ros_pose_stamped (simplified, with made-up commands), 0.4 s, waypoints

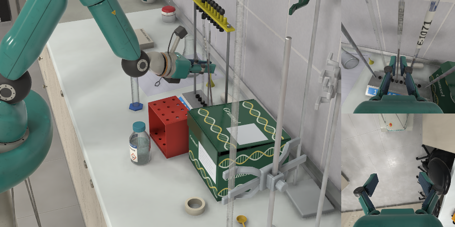R 439 16 277, 0 0 -100, 0 100 0, 96. L -4 723 171, -37 87 -32, 92 39 1, 10. Camera 1355 450 934, -83 10 -55, 13 99 -2
right_pose: {position: {x: 0.4386, y: 0.0164, z: 0.2770}, orientation: {x: 0.000, y: -1.000, z: 0.000, w: 0.000}}
right_gripper: {position: 0.0960}
left_pose: {position: {x: -0.0037, y: 0.7225, z: 0.1713}, orientation: {x: -0.448, y: -0.679, z: -0.324, w: 0.483}}
left_gripper: {position: 0.0102}

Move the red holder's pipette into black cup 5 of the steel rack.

right_pose: {position: {x: 0.4382, y: 0.0162, z: 0.2771}, orientation: {x: 0.000, y: -1.000, z: 0.000, w: 0.000}}
left_pose: {position: {x: -0.0007, y: 0.7143, z: 0.1736}, orientation: {x: -0.449, y: -0.679, z: -0.322, w: 0.484}}
left_gripper: {position: 0.0100}
